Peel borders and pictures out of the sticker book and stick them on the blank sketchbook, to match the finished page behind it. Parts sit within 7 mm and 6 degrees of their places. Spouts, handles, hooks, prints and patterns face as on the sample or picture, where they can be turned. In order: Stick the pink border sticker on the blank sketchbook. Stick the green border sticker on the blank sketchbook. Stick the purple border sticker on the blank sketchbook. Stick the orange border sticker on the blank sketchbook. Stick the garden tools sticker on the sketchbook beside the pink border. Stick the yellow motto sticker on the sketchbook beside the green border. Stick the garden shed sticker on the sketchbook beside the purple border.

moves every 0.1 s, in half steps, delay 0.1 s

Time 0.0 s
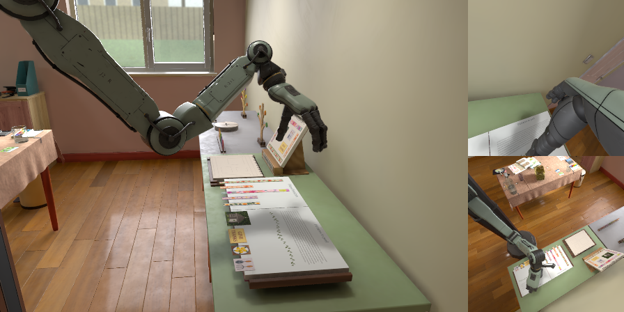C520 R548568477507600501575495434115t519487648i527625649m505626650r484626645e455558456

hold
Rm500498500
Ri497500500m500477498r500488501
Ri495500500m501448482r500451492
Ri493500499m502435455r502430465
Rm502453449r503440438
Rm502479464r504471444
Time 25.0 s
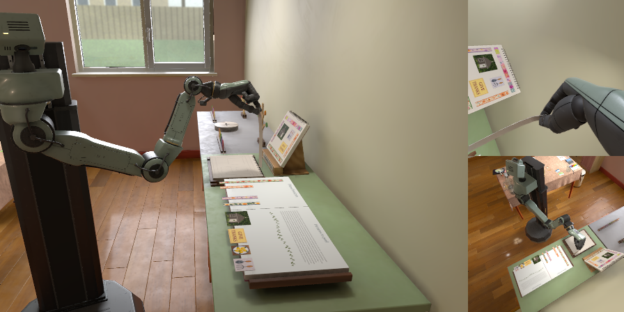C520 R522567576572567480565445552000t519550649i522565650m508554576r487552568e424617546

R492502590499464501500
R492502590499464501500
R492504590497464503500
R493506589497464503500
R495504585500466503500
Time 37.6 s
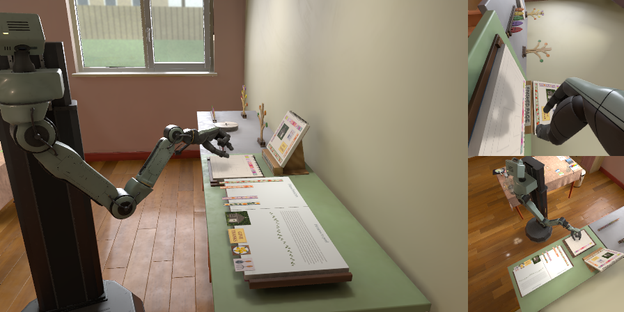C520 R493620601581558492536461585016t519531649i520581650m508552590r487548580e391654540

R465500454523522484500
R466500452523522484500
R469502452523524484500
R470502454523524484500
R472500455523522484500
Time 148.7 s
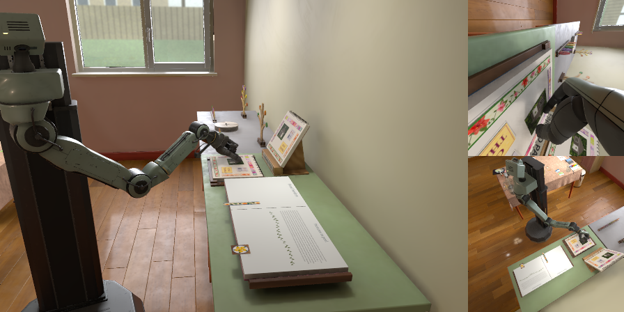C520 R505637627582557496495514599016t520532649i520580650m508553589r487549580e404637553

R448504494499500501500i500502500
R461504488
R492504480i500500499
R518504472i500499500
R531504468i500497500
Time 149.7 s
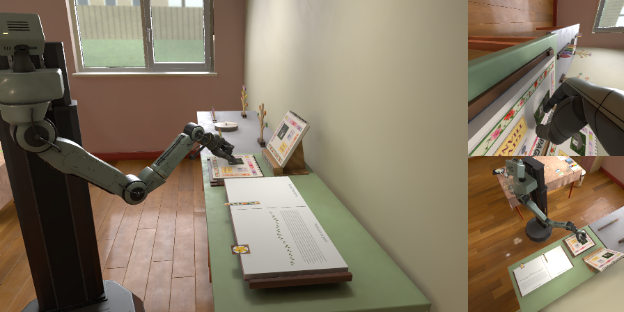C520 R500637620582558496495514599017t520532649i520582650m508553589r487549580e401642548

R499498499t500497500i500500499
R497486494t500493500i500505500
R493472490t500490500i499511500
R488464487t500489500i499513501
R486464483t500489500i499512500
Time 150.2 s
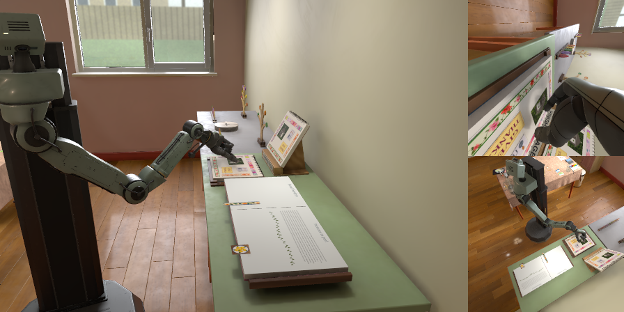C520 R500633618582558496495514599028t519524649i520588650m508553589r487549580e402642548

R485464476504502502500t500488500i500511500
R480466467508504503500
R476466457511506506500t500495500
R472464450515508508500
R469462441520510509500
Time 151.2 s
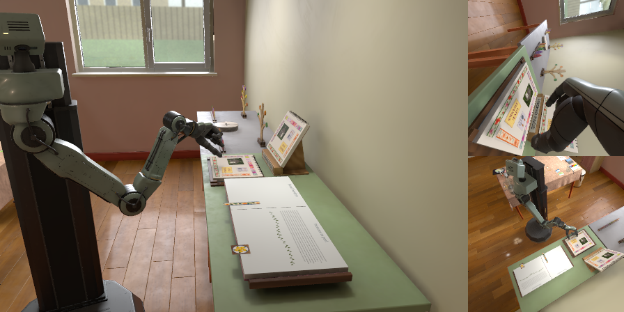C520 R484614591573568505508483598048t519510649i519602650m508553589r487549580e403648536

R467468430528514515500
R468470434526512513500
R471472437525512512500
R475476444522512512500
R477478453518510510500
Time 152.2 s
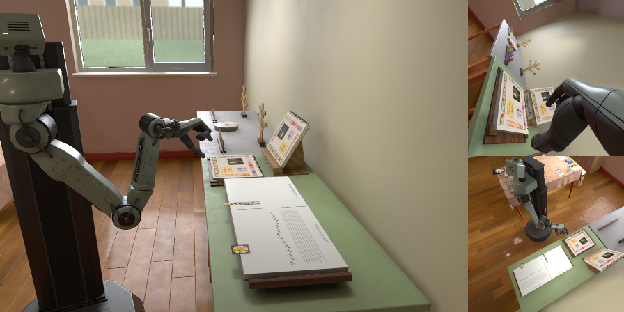C520 R472603567564575519528455585048t519510649i519602650m508553589r487549580e403652520

hold
hold
hold
hold
hold
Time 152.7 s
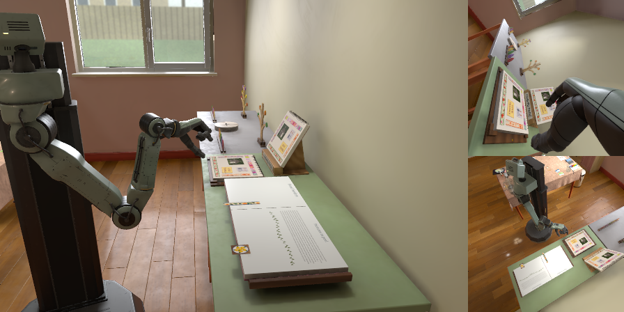C520 R472603568564575519528455585048t519510649i519602650m508553589r487549580e404652520

hold
hold
hold
hold
hold
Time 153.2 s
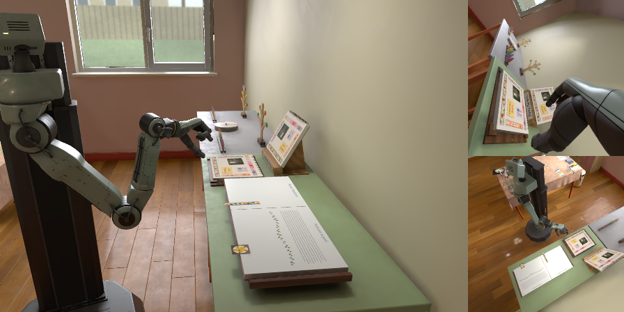C520 R472603567564575519528455585048t519510649i519602650m508553589r487549580e404652520

done
